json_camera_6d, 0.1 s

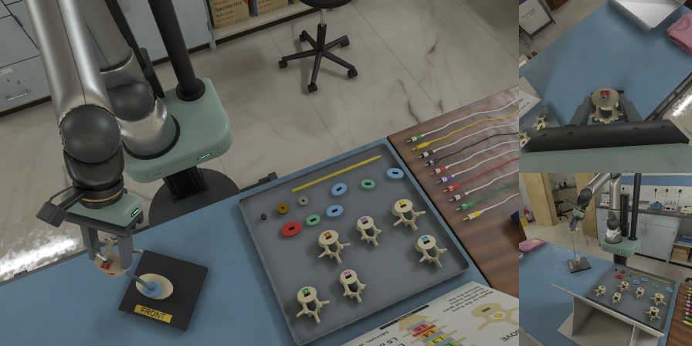R -251 139 627, -8 86 50, -96 -21 20, 51. Base. Camera 904, -7 -48 -87
{"arm": {"position": [-0.251, 0.139, 0.627], "rotation": [-0.274, 0.467, -0.841, -0.958, -0.209, 0.196], "gripper": 0.051}, "base": [0.000, 0.000, 0.000]}

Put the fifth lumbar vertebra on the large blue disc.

{"arm": {"position": [-0.250, 0.149, 0.644], "rotation": [-0.276, 0.466, -0.840, -0.957, -0.211, 0.197], "gripper": 0.041}, "base": [0.000, 0.000, 0.000]}
